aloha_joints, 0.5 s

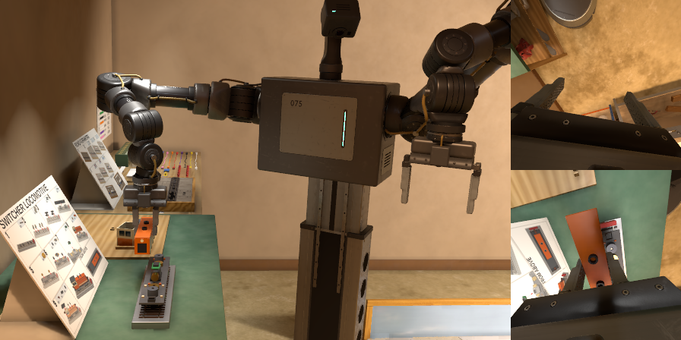R joints 99 59 -114 126 -74 -6 123, 396 -372 138, 0 0 -100, -54 84 0, 38. L joints -30 140 31 120 -58 30 155, 440 367 349, 0 0 -100, 0 100 0, 110. Torso joints 804. Base. Camera 1477 489 605, -88 -44 -21, -45 89 4
[-0.522, 2.438, 0.536, 2.101, -1.016, 0.522, 2.712, 1.00, 1.727, 1.022, -1.994, 2.203, -1.292, -0.100, 2.145, 0.34, 0.804, 0.000, 0.000, 0.000]

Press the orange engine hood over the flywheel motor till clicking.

[-0.521, 2.438, 0.537, 2.102, -1.016, 0.522, 2.713, 1.00, 1.690, 0.851, -1.950, 2.032, -1.275, -0.056, 2.154, 0.24, 0.804, 0.000, 0.000, 0.000]
